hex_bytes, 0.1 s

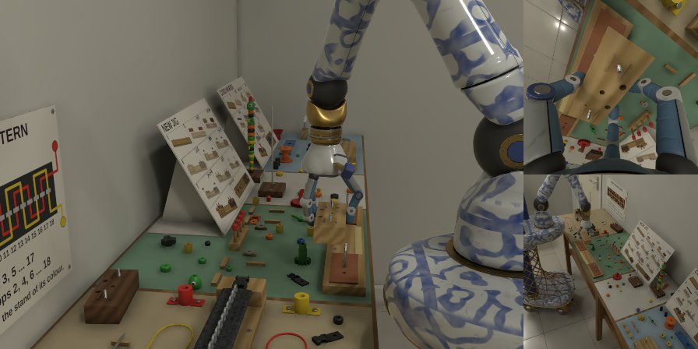R 120 383 1048, 0 100 0, -99 0 16, 59, tips 0 -48 147, 25 21 145, -25 21 145. Base. Camera 503, 0 27 96, 100 1 0

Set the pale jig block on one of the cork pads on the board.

84979682881C7F57FFB0A800800800800800800800800800800800800
